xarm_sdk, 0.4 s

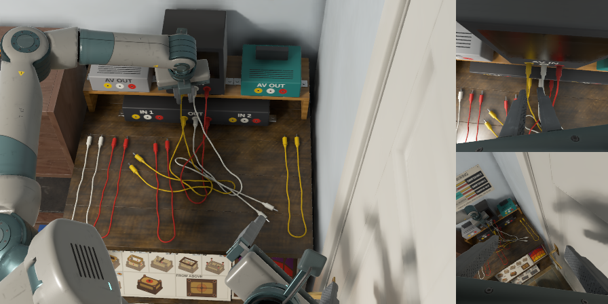R 304 -223 676, 66 30 -69, 5 -93 -36, 128. L 685 401 169, 17 21 -96, 78 -62 0, 20. Base. Camera -41 -419 1527, 41 38 -83, 66 -75 -1
right.set_servo_cartesian([304.5, -222.5, 676.4, -152.6, -39.2, -15.3])
right.set_gripper_position(850)
left.set_servo_cartesian([685.2, 401.1, 169.1, 179.8, -15.4, 51.5])
left.set_gripper_position(134)
base.move(0.0, 0.0, 0.0)

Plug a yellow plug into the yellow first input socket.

right.set_servo_cartesian([304.2, -221.3, 676.8, -152.6, -39.2, -15.3])
left.set_servo_cartesian([609.7, 414.5, 175.8, 180.1, -14.8, 82.0])
